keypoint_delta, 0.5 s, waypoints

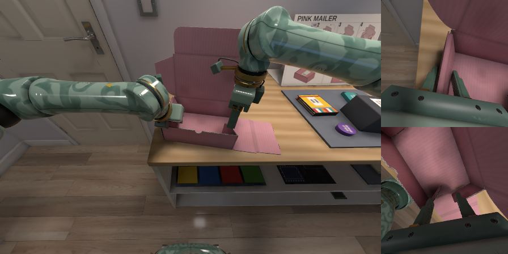R 133 279 284, -3 100 -2, 38 3 92, 53. L -67 329 330, 11 83 55, 98 -2 -17, 35. Base. Head 0 49. Camera 1207, 0 75 66, 100 0 0

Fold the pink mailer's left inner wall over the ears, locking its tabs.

R500506498501501503501499503 L498496502496500501504500499 B500500500
